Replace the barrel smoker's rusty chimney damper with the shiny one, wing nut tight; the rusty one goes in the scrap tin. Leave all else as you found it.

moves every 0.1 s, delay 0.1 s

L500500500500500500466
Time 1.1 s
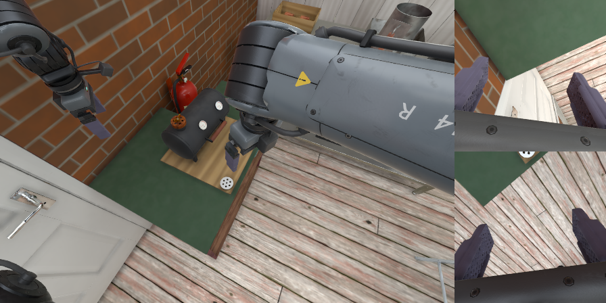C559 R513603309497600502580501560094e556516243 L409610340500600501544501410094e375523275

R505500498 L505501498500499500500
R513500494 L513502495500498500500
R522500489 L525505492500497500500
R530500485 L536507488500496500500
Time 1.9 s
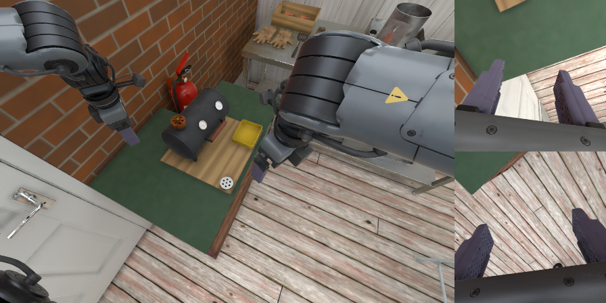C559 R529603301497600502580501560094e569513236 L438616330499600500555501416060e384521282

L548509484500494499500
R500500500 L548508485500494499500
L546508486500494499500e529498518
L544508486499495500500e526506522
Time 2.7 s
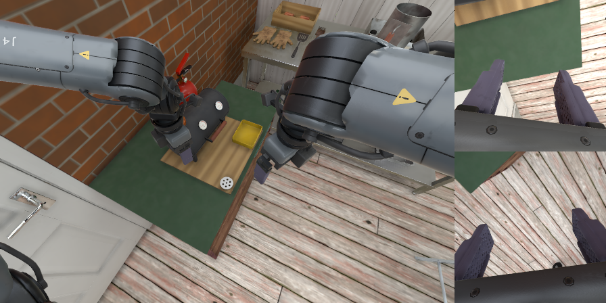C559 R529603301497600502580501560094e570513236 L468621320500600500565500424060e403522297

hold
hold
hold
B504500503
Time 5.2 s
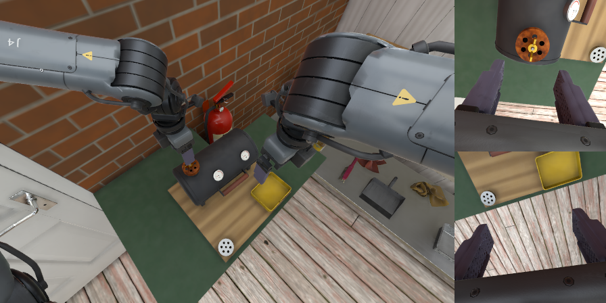C559 R529603301497600502580501560094e570513236 L468621321500600500565500424060e403523298

L504520501
L504523501
L503520501
L501514501
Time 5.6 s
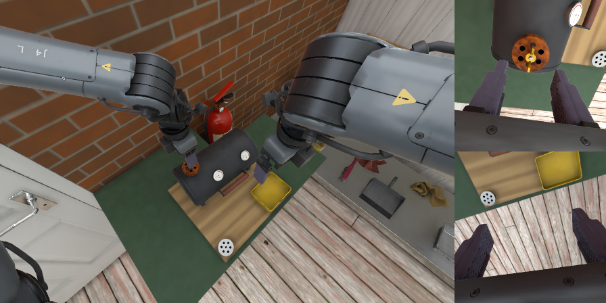C559 R529603301497600502580501560094e570513236 L470630321500600499565500424052e407526301

L500507500
hold
L500500500
hold
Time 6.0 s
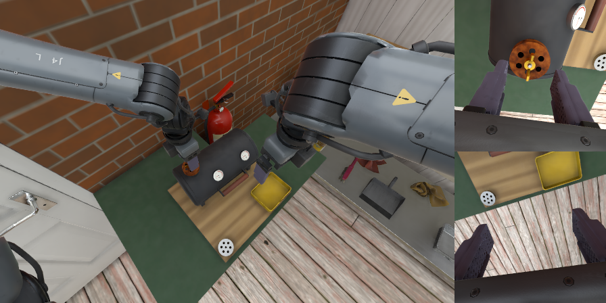C559 R529603301497600502580501560094e570513236 L470633321500600500565500424052e407527302

L500501500500500500478
L500504500
L500507500
L500508500500499500500
L500509500501499500460
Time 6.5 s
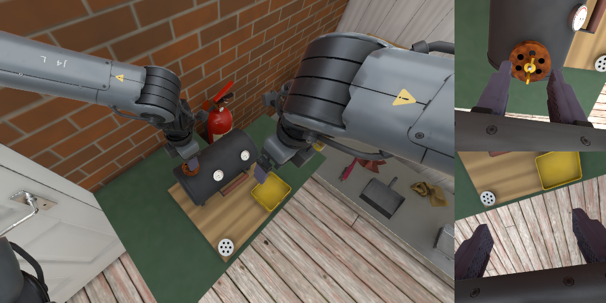C559 R529603301497600502580501560094e570513236 L470636321500600500566500425023e408528303

L500509500500499500470
L499508500
L500505500
hold
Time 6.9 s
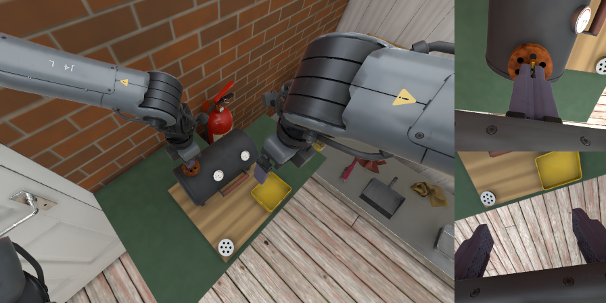C559 R529603301497600502580501560094e570513235 L470638321500600500566500425003e409529304

hold
L500506500501487500500
L500506500501473500500e497509504
L500506500500461500500e495511505
L500506500500452500500e496511505
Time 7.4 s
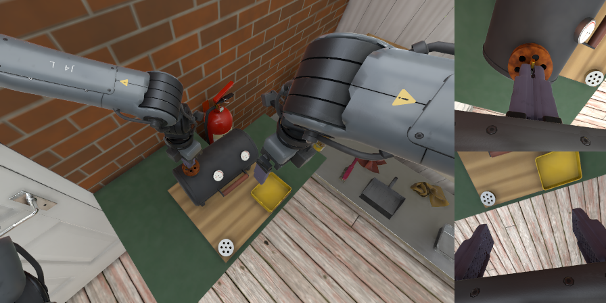C559 R529603301497600502580501560094e570513235 L470638321500600500589500454003e407531304

L500506500500448500500
L500506500500447500500
L500506500500448500500
L500506500501448500500
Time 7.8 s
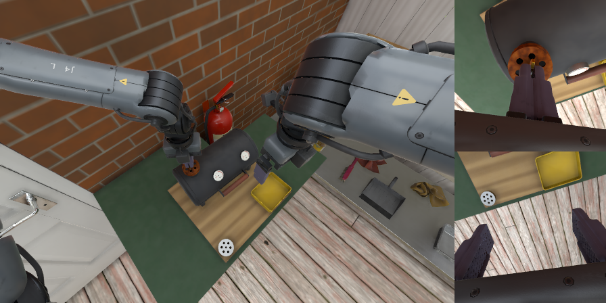C559 R529603301497600502580501560094e570513235 L470638321500600500595500530003e406534305

L500506500501447500500e496513505
L500506500500448500500e496512505
L500506500500448500500e498510504
L500506500500448500500
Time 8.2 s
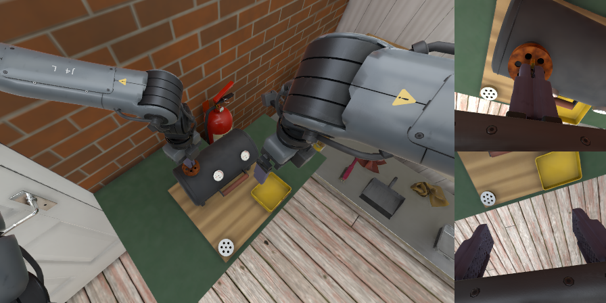C559 R529603301497600502580501560094e570513236 L470638321500600500546500589003e404537307

L500506500501447500500
L500506500501447500500e501502501
L500506500500448500500e502499500
L500506500500448500500
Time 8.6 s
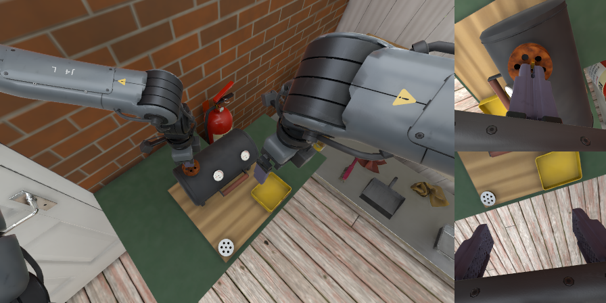C559 R529603301497600502580501560094e570513235 L470637321500600500469500595003e404537306

L500506500500447500500
L500506500500449500500
L500506500500457500500
L500506500500467500540
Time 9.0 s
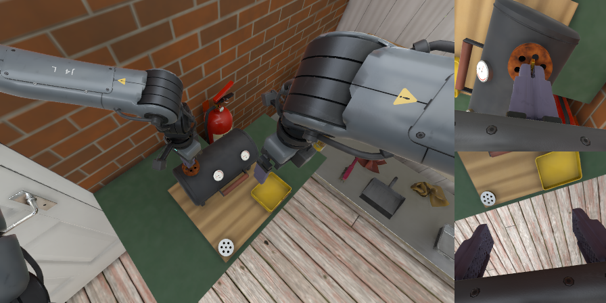C559 R529603301497600502580501560094e570513235 L470637321500600500413500549003e404538307

L500506500500483500540
L500506500500499500540e499506503
L500504500500514500536
L500500501501526500500
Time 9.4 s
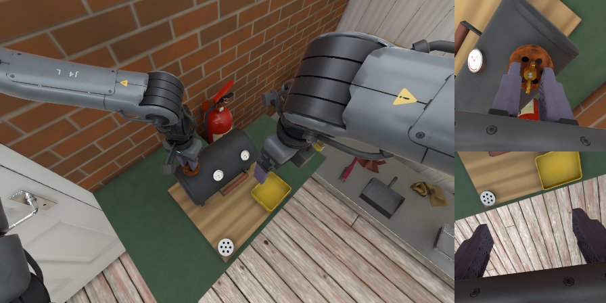C559 R529603301497600502580501560094e570513236 L470639321500600500411500545039e404540308

L500500500500539500500
L500500499500549500500
L500500500500553500500e501497499
L500500500500554500500
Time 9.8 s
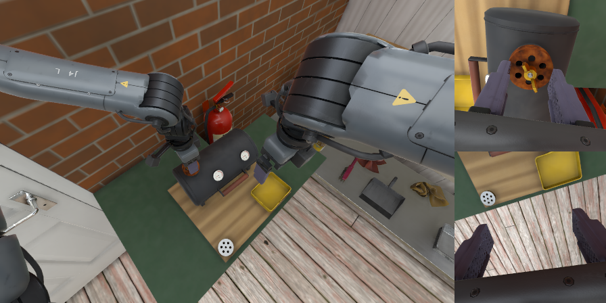C559 R529603301497600502580501560094e570513236 L470639321500600500460500592046e405538307

L500500500500553500500
L500500500500553500500
L500500500500554500500
L500500500500554500500e503494498
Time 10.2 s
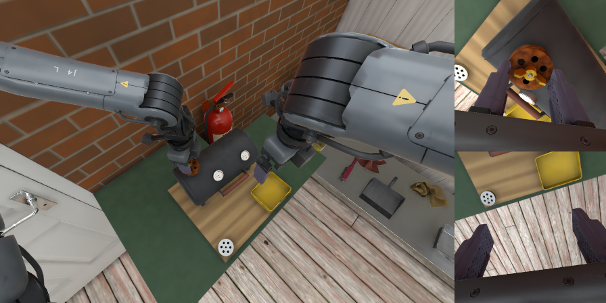C559 R529603301497600502580501560094e570513236 L470639321500600500540500592046e406534306

L500500500500554500500
L501500500500554500500
L500500500500554500500e504494498
L500500500500554500500
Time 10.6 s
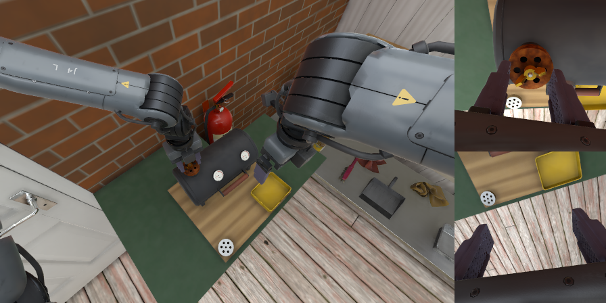C559 R529603301497600502580501560094e570513236 L470639321500600500595500532046e408532305

L500500500500553500500
L500500500500553500500e503496498
L500500500500554500500e497504501
L500500500500554500500
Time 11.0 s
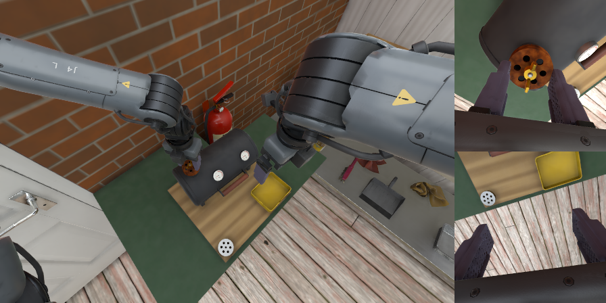C559 R529603301497600502580501560094e570513236 L470639321500600500588500452046e408530304

L500500501500554500500e502496499
L500500500500554500500e498503501
L500500500500554500500e497504501
L499500500500554500500
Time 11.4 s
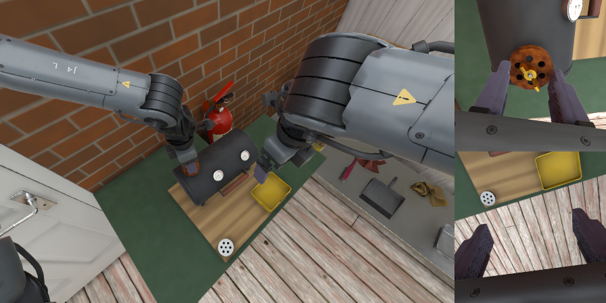C559 R529603301497600502580501560094e570513235 L470639321500600500513500401046e408530304

L500500500500553500500e500499500
L500500500500553500500e498504502
L500500500500554500500
L500500500500554500500
